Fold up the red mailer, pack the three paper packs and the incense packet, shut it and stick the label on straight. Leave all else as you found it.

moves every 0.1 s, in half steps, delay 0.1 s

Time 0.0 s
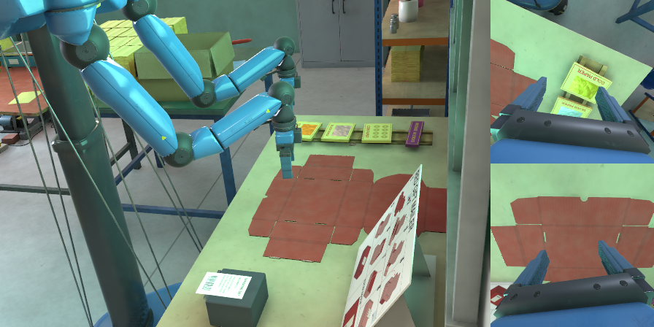C528 R509699608500600500512500599094e435661584 L517698715500600500512500599094e445663690

hold
R500494500 L500494500
R500480500e500482500 L500480500e500482500
R500464500e500464500 L500464500e500464500
R498454499e500456500 L498454499e500456500
R498450499e502458501 L498450499e502458501
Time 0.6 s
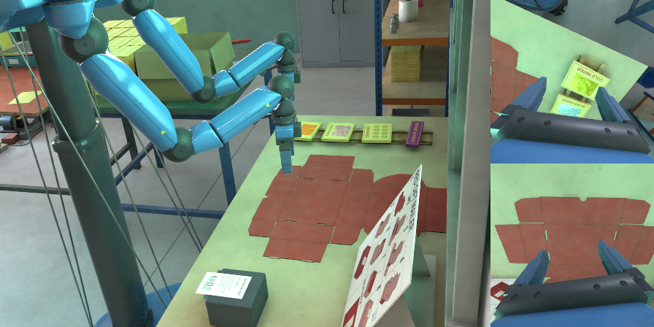C528 R509693608500600500512500599094e436657584 L517693715500600500512500599094e445659690

R498456499e502460501 L500454500e502460501
R500462500e500462500 L500462500e500460500
R500474500e496462499 L500474500e496462499
L500488500
hold
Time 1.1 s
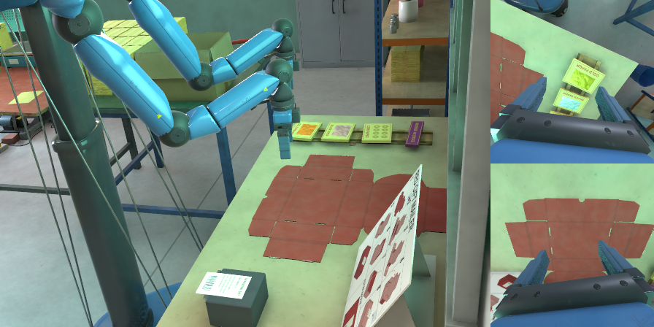C528 R509683608500600500512500599094e435646584 L517682715500600500512500599094e445648690

R500498500
hold
hold
R504518459503500497460 L506516455496500499460
R509538416507500494460 L513532411493500495460
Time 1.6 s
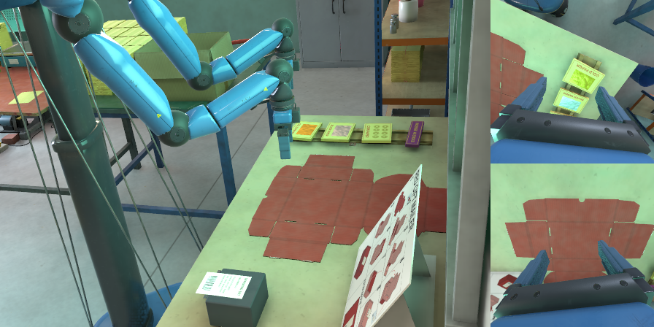C528 R509683607500600500512500599094e435645584 L517683714500600500512500599094e445647690

R512546398507500492460 L515536395493500495460
R514544397507500492500 L515534395493500495500
R513544400507500492500 L516534397493500495500
R513544405505502491460 L517534400494498493464
R512544404505502491468 L515536401491498495500
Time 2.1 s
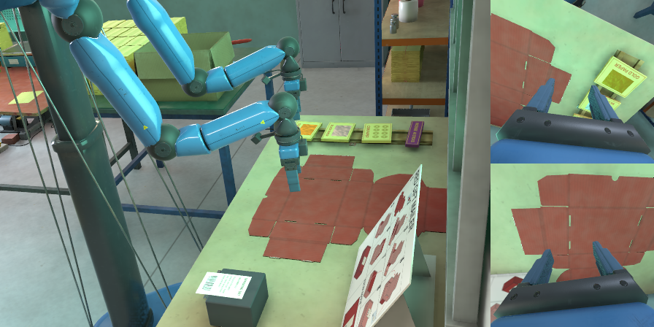C528 R512696580507599508512491599068e429649573 L522693685504600494512505599059e441649682

R511540410505500491500 L515536401491500495500
R507524445 L516536399491500495500
R502506482 L514534403491500495500
R501498498 L509520441
hold
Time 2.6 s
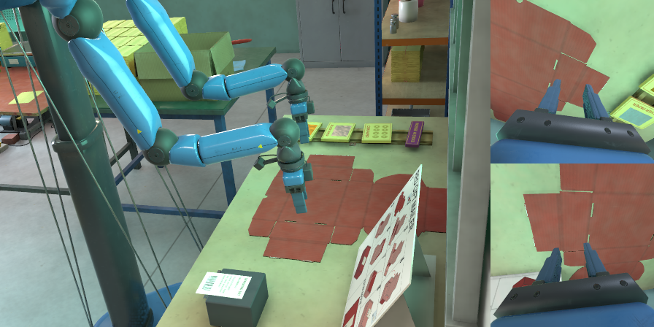C528 R514703564512599511512488599044e428650567 L525703658508599487512512599044e441650675

hold
hold
hold
hold
B502501499
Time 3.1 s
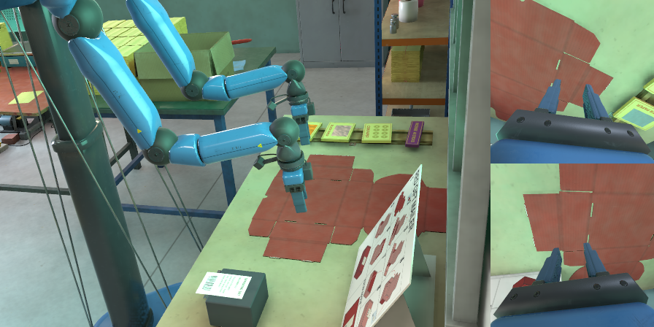C528 R514703565512599511512488599044e428650568 L526703658509599487512512599044e441650675

B506505494
B512510489
B519515484
B524520479
B528523475
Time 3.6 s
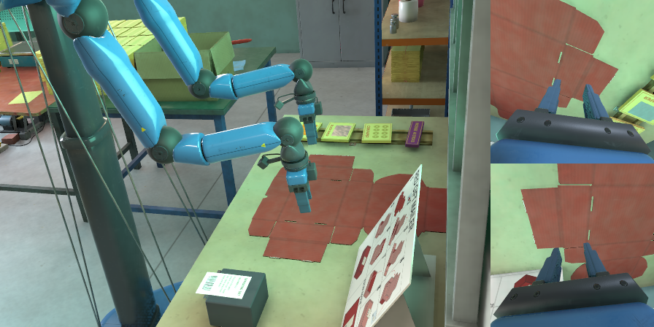C528 R518703563513599510516488598044e431650569 L533702656509599486516512598044e448650676

B531524473
B532524472
B531524472
B529523473
B525521477
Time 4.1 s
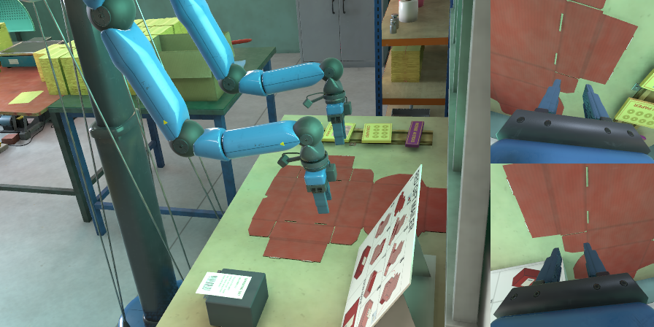C528 R530703560513599509526488596044e444650575 L555703651507599486526512596044e472650680

B521517481
B516513486
B509508492
hold
hold
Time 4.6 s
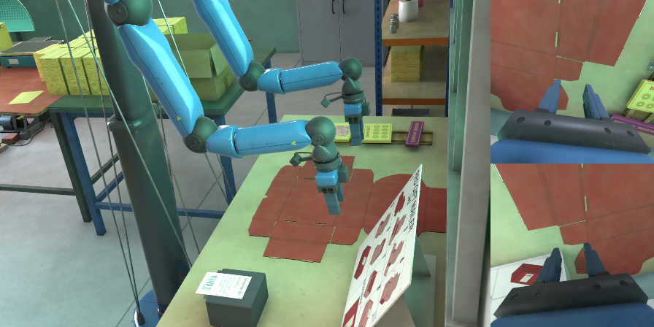C528 R537703558513599508531488594044e452650578 L567703648506599485531512594044e486650681

hold
L498498499
hold
hold
hold
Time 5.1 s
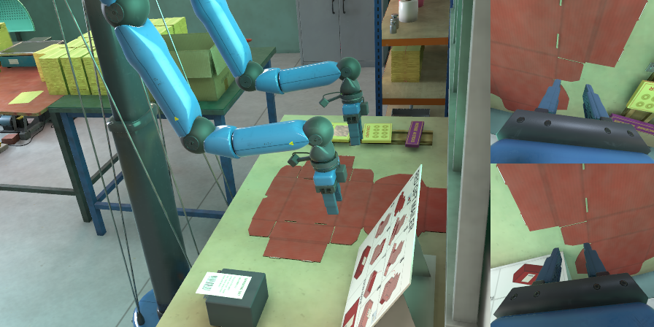C528 R536703558514599508531488594044e452650578 L566703647506599485531512594044e486650681

hold
hold
R501538496500500506500 L503536499505500504500
R508578495500498511500 L508578496507502509500
R514592492500498513500 L512592496509502512500
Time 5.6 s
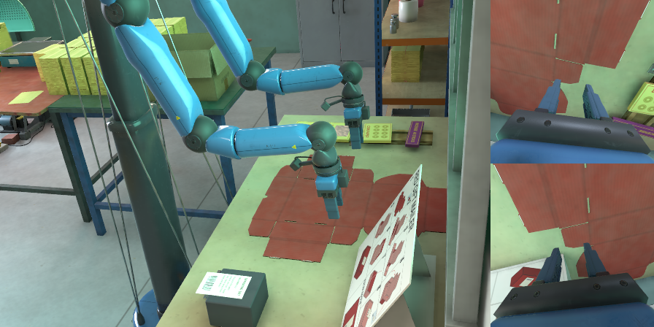C528 R536709558511599508532489594044e453649578 L566709647504599487531511594044e488649680

R512586491498500512500 L512586496509500510500
R506562496499500508500 L508564496
R500538500 L501538498502500501500
R499528502 L497526501
R497524503 L496522501
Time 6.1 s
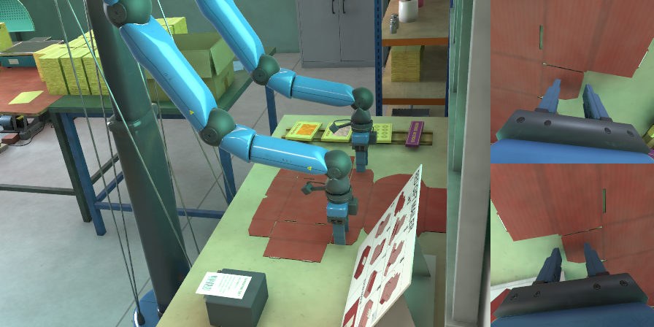C528 R538727557503600508532491594044e464644575 L568727646497600493531508595044e498644676

R499512502 L498514499
R502504501
hold
hold
R507502509499498502500 L503502491
R513502517 L502500482
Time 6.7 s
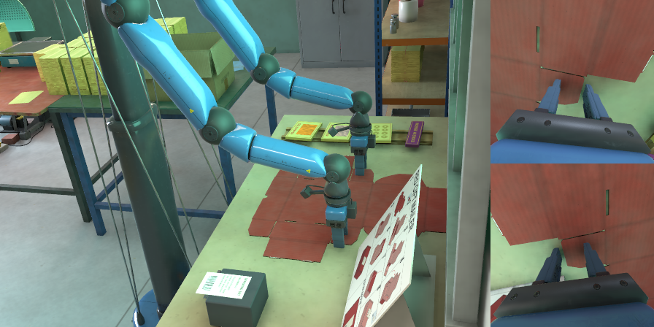C528 R538729557503600508532492594044e465643575 L568730646498600493531508595044e499643675

R512498513 L502498484
R505494508 L500494489497502501500
R503488510505500498500 L497488490495502502500
R502482511510500497500 L495482490490500503500
R503474514512500496500 L492474486488500504500
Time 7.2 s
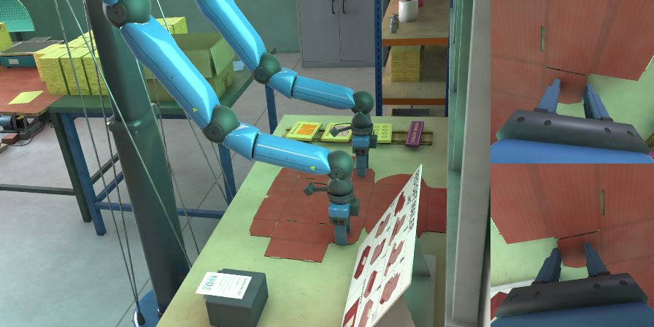C528 R540729558502600507531493595045e466642575 L569728644497600493532507595046e499643675

R503470516515500495500 L493470485485500505500
R505468521519498494500 L492468480481500506500
R507466526522498493500 L490466475478500507500
R509462533524500492500 L488462468476502508500
R511464540526500493500 L487464461475502510500
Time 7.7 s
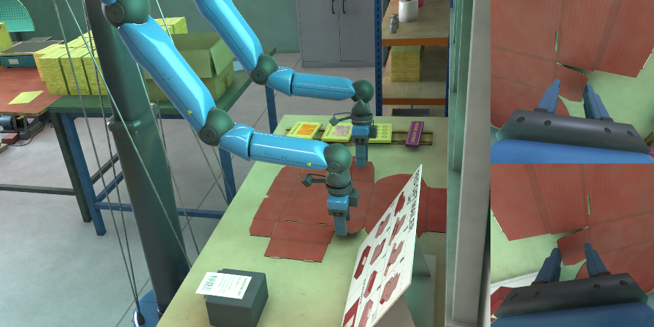C528 R540719560506598518531481593045e463644574 L568719642494598481531519593046e497644677

R514470548526498493500 L483470453473500509500
R516478555526498493500 L481476446473500509500
R520488563526500493500 L478488439475500510500
R520502567526500493500 L477502436475500510500
R520522567521498495500 L477520434480502508500
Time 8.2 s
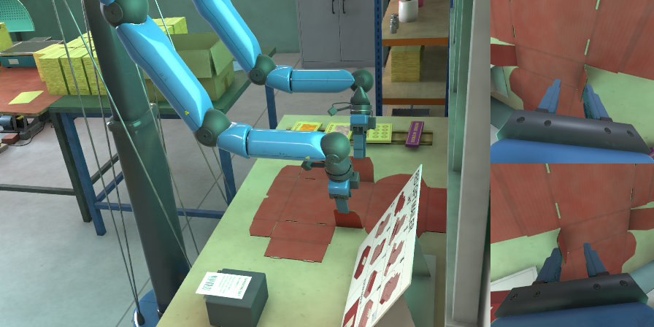C528 R544708572513592537529461587043e462644575 L564708631488592462529540587044e497644677

R519540564514498497500 L477540436487500506500
R516560555504500499500 L481558446497500503500
R520552544497500501500 L490550452503500499500
R511550534490500503500 L489550466508500496500
R504548525489500502500 L487550478510500495500
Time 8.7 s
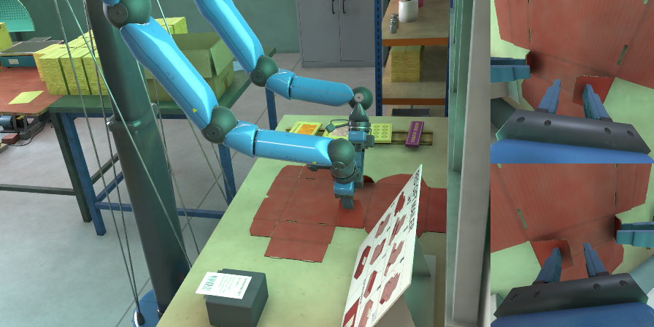C528 R550718587514588545528453584043e466643578 L559718615485588455528547584044e497644673

R499530515 L491530488
R499504502 L498504499
R495468485503500499500 L507468515497500501500
R490438464507500498500 L513438535495500502500
R481434442504500499500 L517434557
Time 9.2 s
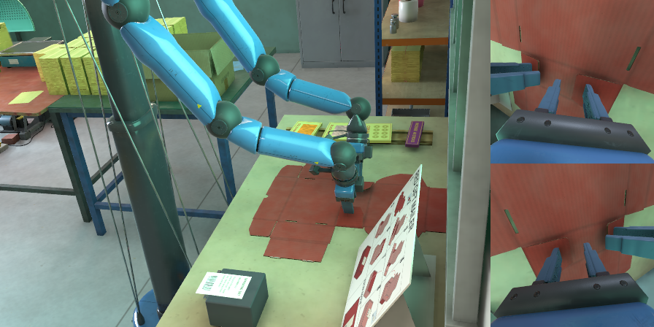C528 R550721590513590541528457586043e468642580 L558721614486590459529543585044e498642670

R468448431498500499500 L516448574501500498500
R439468446491504497500 L484470579507498492500
R410486467483506494500 L447488581510494484500
R390496481479504492500 L421498582511494483500
R379500488479504494500 L407502581512496483500
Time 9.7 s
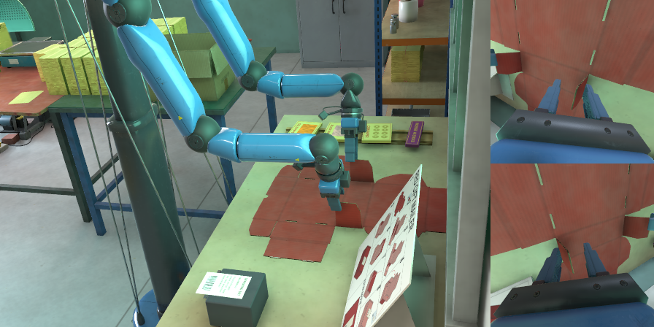C528 R537710575517592536529461587044e450650579 L556710633493592461529539587044e484650681

R372508494480504497500 L399510578514498486500
R372516500482502498500 L398518576513498488500
R373522503481502499500 L397522573515498488500
R373526503480502501500 L397526571517498489500
R393534501483500511500 L412534560520500499500
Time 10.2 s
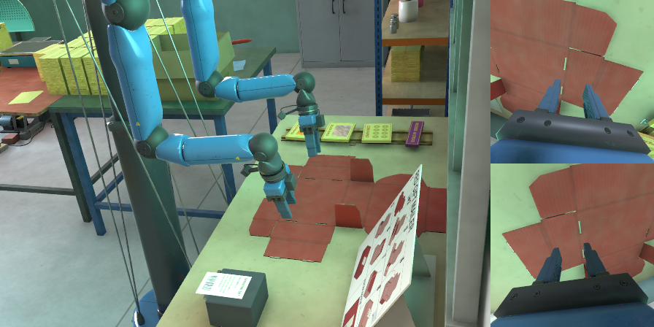C528 R502713574521596517530477592044e414655591 L529713654507596473531524592044e448655693

R425544502489498524500 L437546543523502513500
R457550501494496528500 L463550525523504519500
R481546499496498522500 L485546512517502517500
R494540500497500514500 L494540504509500510500
R495534502 L497536501
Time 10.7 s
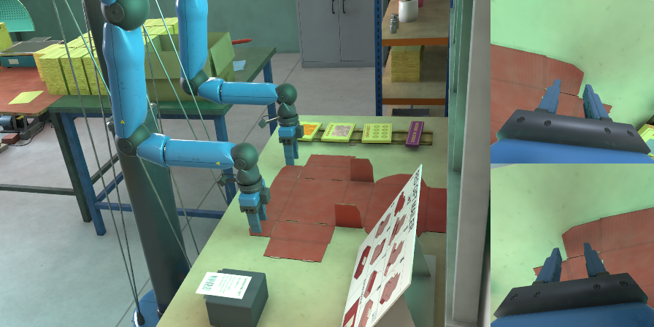C528 R483724575505600508531491595044e405654593 L513725665499600491532509594044e440654696

R495522502 L496524501
R497508501
hold
hold
R499502502 L496504499
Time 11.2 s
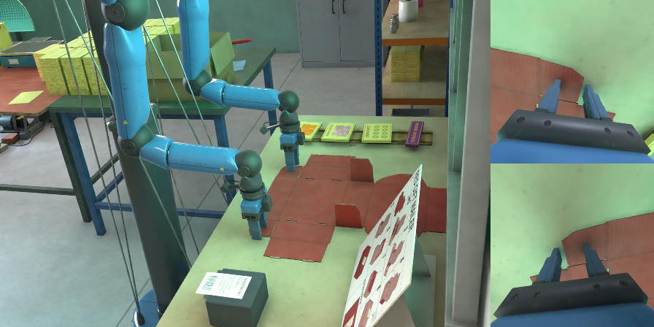C528 R483730575502600507532493595043e407654593 L513729665498600492532508595044e441654696

R502502511 L493504491499500502500
R505500521503500499500 L491502484499502502500
R506496519 L493498485
R505494510 L495494490497500503500
R505488510507500498500 L498488489494500504500
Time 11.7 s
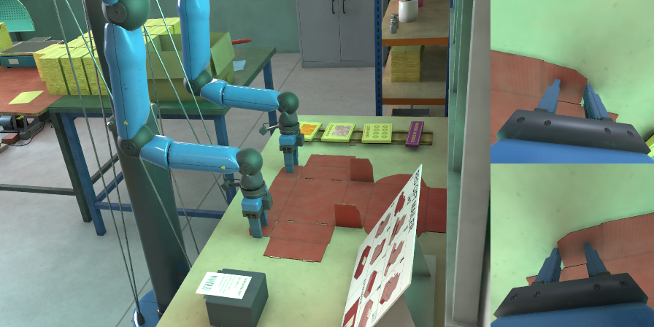C528 R483729578502600507532493595045e406654592 L512730664498600494532506594046e441654696

R505482510510500497500 L498482489490500503500
R506474513512500496500 L497476486486500503500
R505470515517500495500 L495470483483500505500
R508466520520500492500 L493466478480500508500
R508464524522498493500 L493464474478500509500
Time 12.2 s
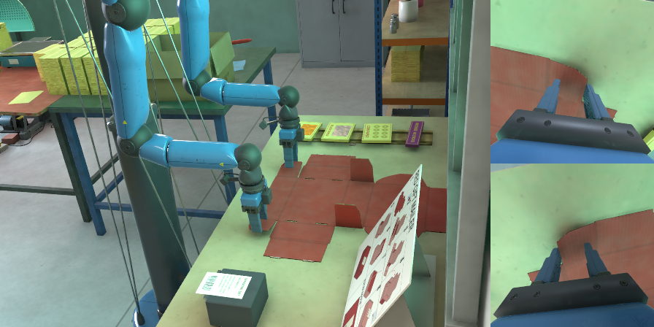C528 R484724578504599512532487594045e406654593 L512724663495599488532513594046e441654696

R512464532524498492500 L490462469476500508500
R514464537527500491500 L487464461473500509500
R517468547529500491500 L484468451473502509500
R519476554528500493500 L482474444473502509500
R520486561526500493500 L480488437471500511500
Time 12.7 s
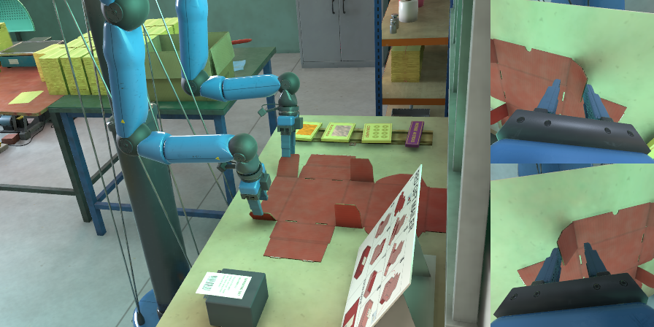C528 R486712585510595530530468590044e405654594 L510712656490595471530531590045e440654695

R523500566526500493500 L478500432472500511500
R522518568524498494500 L478520432479502510500
R522538563 L479538435487502506500
R519556554 L482558444497500503500
R520546545498500499500 L488548451503500499500
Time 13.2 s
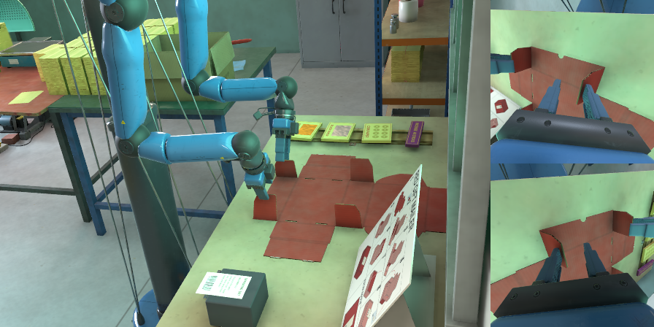C528 R491712601514588546528452583044e405654592 L504712640484588455528548583044e441654697

R510552536491500501500 L487550465507500498500
R506552525490500503500 L489550477508500496500
R502532513493502502500 L493532489505500498500
R499504502498502499500 L498504499
R495466483505500498500 L505468515496500501500
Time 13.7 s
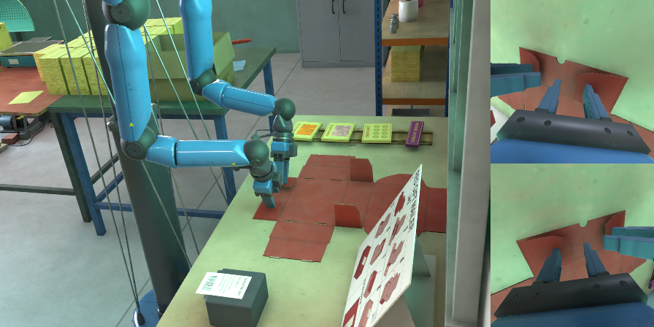C528 R494724610513591540529458586044e409655589 L501724631485591460529542586044e445655698

R490436464507500498500 L514438533493500502500
R482436444 L520434556
R481450429498500499500 L528448570501498498500
R512470428490504492500 L552470551503494486500
R546488434483510483536 L578488526504490476536
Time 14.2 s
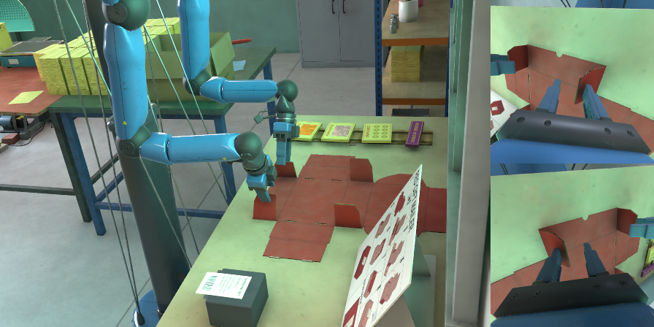C528 R491711598515589542529455585044e405654593 L506711643486589457528545585044e440654697

R559498426481510482500 L591498525505490474500
R553504413481508487500 L593504538508492479500
R534510400481502499500 L589510560514498490500
R517516389482498515500 L582516579523502500500
R511526387482496521500 L574526584528504506500
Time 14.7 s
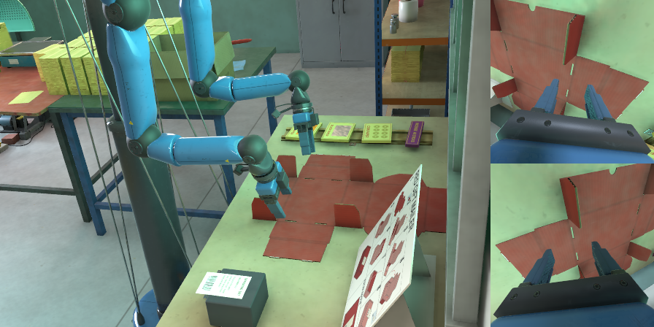C528 R503711575526593526530466589079e414655592 L529711653504593463530534589058e449655692

R508534396481496523500 L567534578530504507500
R507544424478496524500 L552544557530504507500
R505552451479498522500 L532552535530502507500
R503548474486500516500 L517548519522502504500
R502538490491500507500 L508538507513500500500
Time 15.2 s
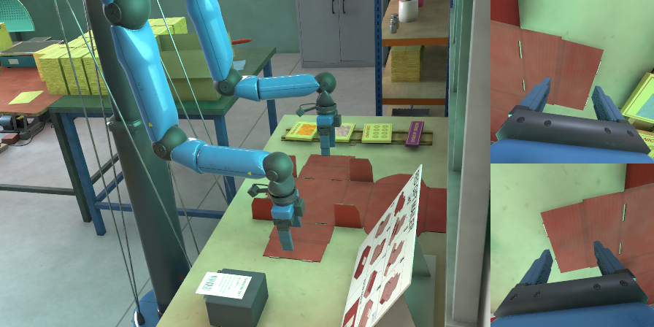C528 R505722552505599510532489594080e432655583 L545722671498599489532511594080e468655689

R501532498 L502532501
R500528500497500501500 L498528499
R500516500 L498516499
hold
hold
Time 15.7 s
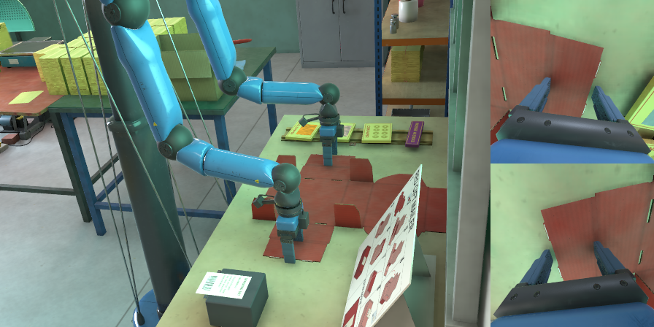C528 R506729550502600505532494595079e435654582 L546729672498600495532506595080e471654688

R500502511502500501500 L496504492499502502500
R501502520 L493504485
R503500516500500500500 L493502485
R501496509497500501500 L495498490500502500500
R501492504497500501500 L496494492504500499500
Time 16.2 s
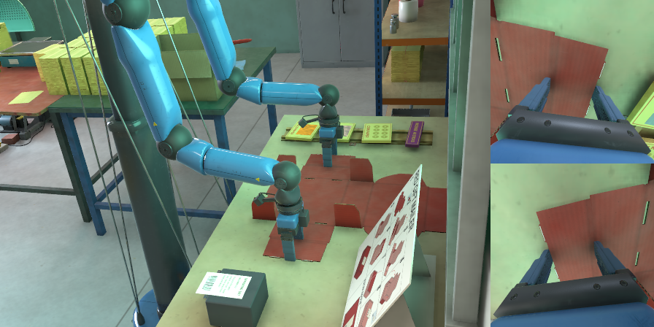C528 R506730552501600504532496595080e434654583 L546730670498600496532504595081e470654688

R502490507496500501500 L496490492505500498500
R501486509495500502500 L495486492504502499500
R503482510 L493482489
R505472515508498496500 L495472485493500502500
R506462519517498495500 L494464483483500505500
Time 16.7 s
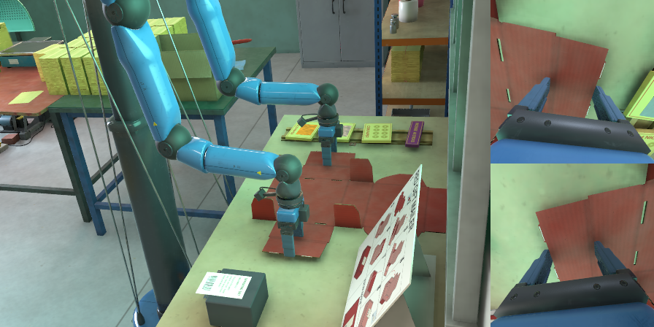C528 R506726553499600498532502595081e434655583 L546726669500600502533498594082e469654687

R508458524522500493500 L492458476478500507500
R511456529524500492500 L489456471476500508500
R510458536527498491500 L488458464473502509500
R510464536527498491500 L487464465473502509500
R505472517524500492500 L494472483476502508500
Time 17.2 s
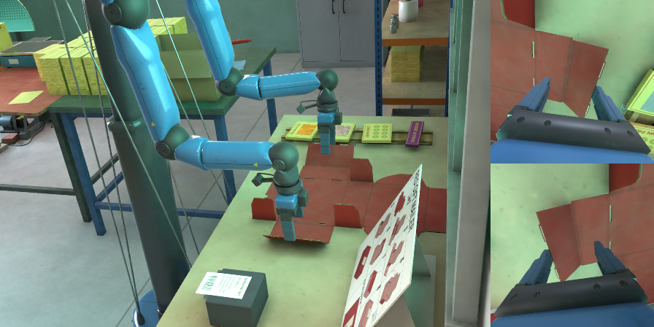C528 R508714558505599514532485594081e433655583 L544715665495599486532515594082e469654688

R497484490522500493500 L502482507478500509500
R488510462519500494500 L512508536480500508500
R482538444517500495500 L518540556483500506500
R486562457517500495500 L514564543483500505500
R492572476515500495500 L508570524486500503500
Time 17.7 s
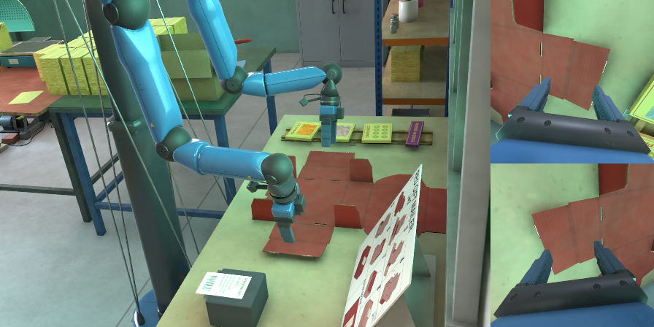C528 R506715553511594533530466589080e434654579 L546715670488594468530535589080e473654690

R495548490 L502546511493500502500
L501514504
R498500499500500500500
L498500499500500500500
hold
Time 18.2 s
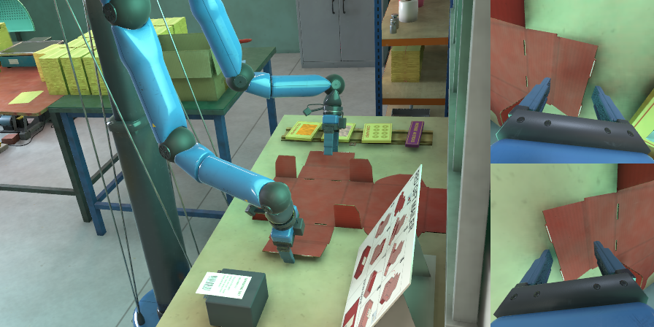C528 R505725549513591539529459586080e437653576 L547725673486591461530541586080e477653692

R501500503
R504500508498500499500 L496500488
R505498515 L491496478501498498500
R505488517503502497500 L491486478494496498500
R505472515510504491500 L494472483486496497500
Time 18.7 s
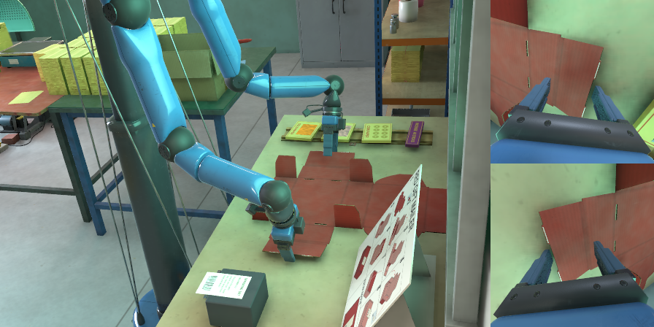C528 R506725551513591539529459587080e436653577 L546725670487591462529541587080e476653691

R506452519514506484500 L494452481478494496500
R507436526518506479500 L491436473472492494500
R511430534511508481500 L488430468480492491500
R513428541500510483500 L485430460488490487500
R515430552496512482500 L482430449491488484500
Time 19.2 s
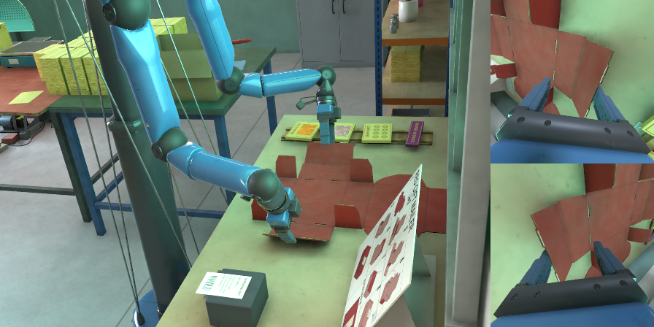C528 R508711557528584546527447580080e430655581 L544711664495584446527553580080e467655691

R519434560496512482500 L481432442494488483500
R522440568496512482500 L477440434494488483500
R525450573496512482500 L475450427494488483500
R526462580498508489500 L474462420493494489500
R527474582 L473474416
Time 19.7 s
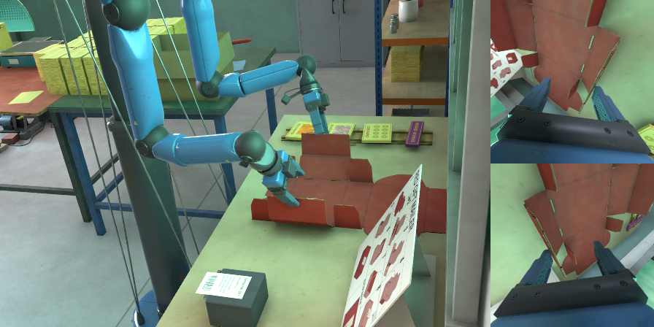C528 R513694574547580537527447580080e417655591 L538694648515580442526553580080e451655691

R529488583 L473488416
R528498576 L476498421
R517502547 L486502452
R504500508 L498500493
R486496457 L514496543
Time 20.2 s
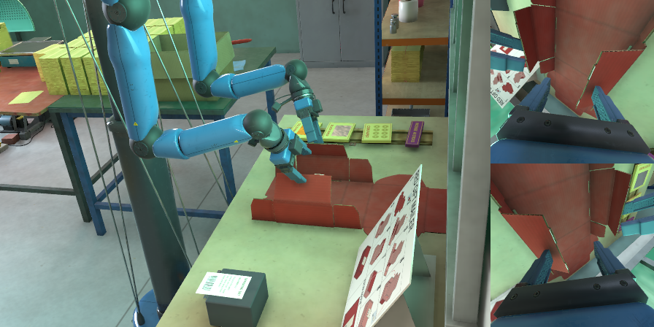C528 R520690593548580536528447580080e414655590 L531690628516579441527554580080e449655693

R471494415 L529496585
R466500400502498501500 L533502602501502503500
R470506402503496503500 L534506600502502505500
R474496414502496507500 L529496585502504507500
R477486436497492508514 L516488566505504504460
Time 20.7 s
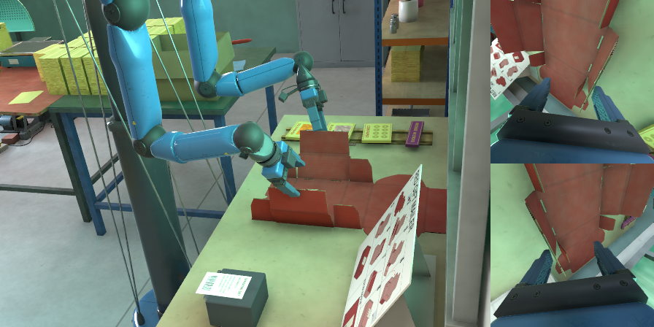C528 R513690573547579539527445579080e417655591 L538690648514579441526555579080e452655691

R482498491483472505500 L472502535518500492460
R484514545467452503500 L424522504532496477460
R480518567460444500500 L400530493536492471500
R480516565460444498500 L400528493534492470460
R485516558464448500500 L410528495530496477467
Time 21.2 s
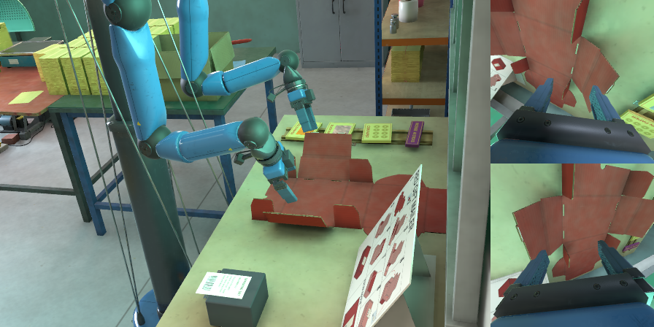C528 R508691574533588534501464593094e419656590 L527693656525587458530534589063e434653694

R492516552468454501500 L426532494525498484500
R497518550470456502500 L433540492523500489500
R495518549470456500500 L433546492521500495500
R492516550468454499500 L433546492520500497500
R489518553468450501500 L455528494513500498500
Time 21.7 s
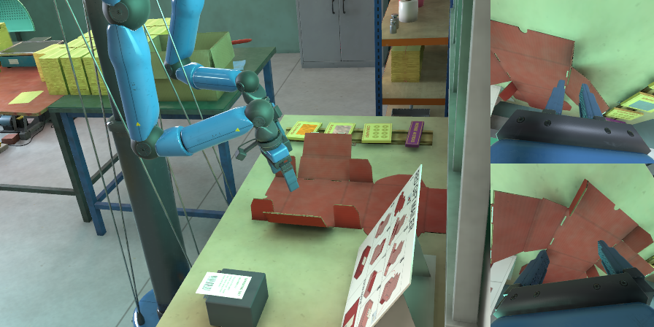C528 R505696589521597515457495590094e415655589 L505703654539590481531506595030e425645721

R484524560469446504500
R480538573481444512500
R475552587492444521500
R472560590499444527500
R471558585500446528500
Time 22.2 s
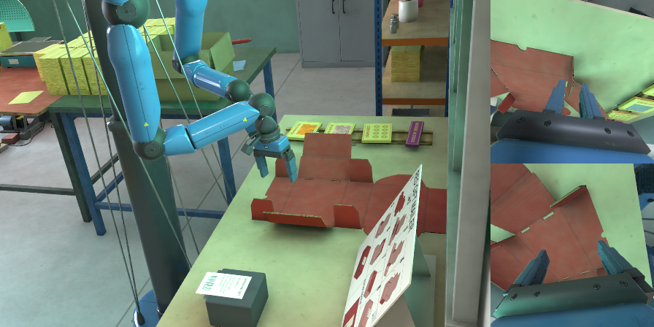C528 R500706608509600501417507555094e418656588 L499707654540591487531500595030e430644726

R479536556502466518500
R491512520502490507500
hold
hold
hold
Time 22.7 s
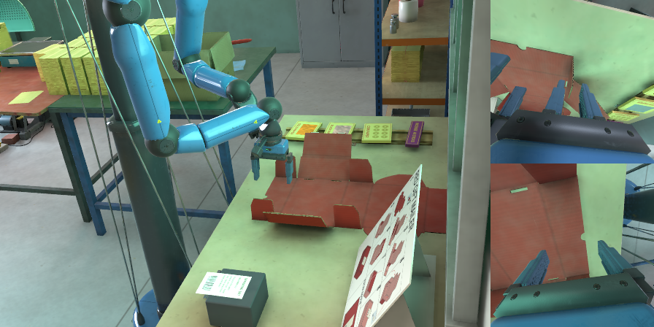C528 R496714621495600501405495532094e425655590 L500707654540591487531500595030e430645726

hold
R502544501 L507518498500502500500
R502584501503500499500 L513536494
R503576499 L516542491
R501550498 L517540489
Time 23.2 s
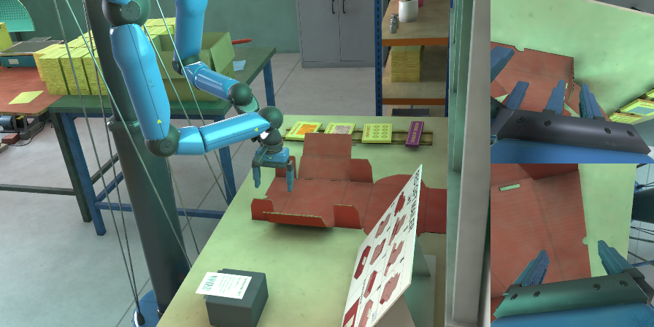C528 R496723621495600502405495532094e425655590 L501711653540591486532500595030e431645724

R500526500 L516540491
L514536492500500500470
L510522497
hold
R498510499 L503500499
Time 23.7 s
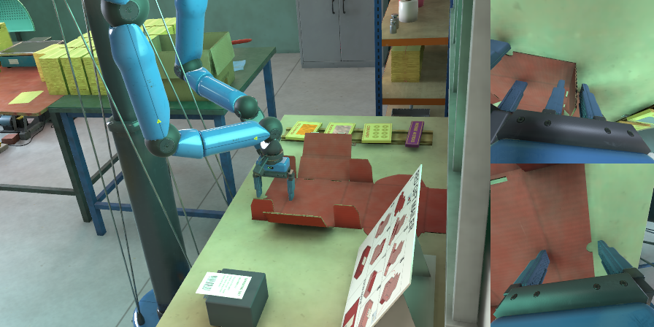C528 R496729620497600502405497532093e425655590 L504720651540591487532500595030e432648719

hold
hold
hold
L504496499504502508500
L510490497506502517500
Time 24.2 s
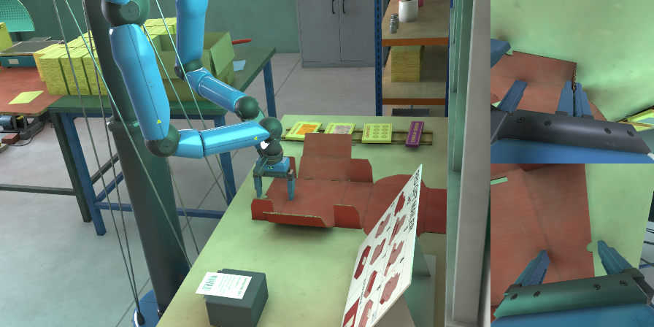C528 R496729620497600501405497532093e425655590 L505721651540591486532500595007e433648719

L516488497509500522500
L521486495509500527500
L524484492510500531500
L527484491511500534500
L532486488513498535500
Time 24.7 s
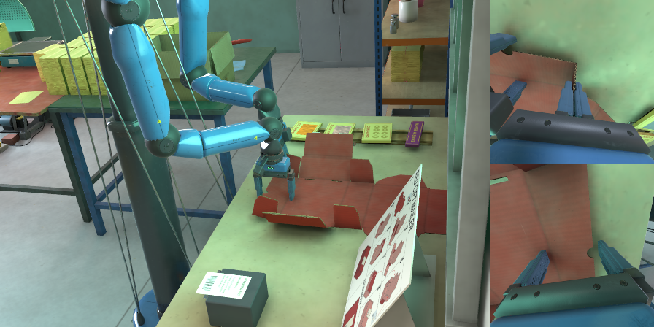C528 R497729620498600501405498532094e425655590 L508718650516599494533500594007e439653705

R496510499502500507460 L533488486512498536500
R503508497 L533494486511498534500
R511508493 L533496486511496529500
R518506492 L528500489506496517500
R518506492 L520502492
